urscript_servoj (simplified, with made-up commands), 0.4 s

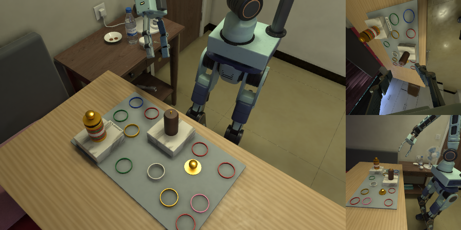R joints 38 7 -11 122 51 65 11, 420 -145 279, 50 48 -72, -85 11 -52, 76. Torso joints 426. Base. Camera 1002 274 830, -53 -33 -78, -53 85 0
servoj([0.6685, 0.1273, -0.1840, 2.1214, 0.8978, 1.1366, 0.1852])
rq_move(114)
set_torso([0.426])
set_base([0.000, 0.000, 0.0000])

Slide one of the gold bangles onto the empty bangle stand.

servoj([0.5563, 0.1694, -0.0932, 2.0504, 0.8488, 1.0091, 0.0825])
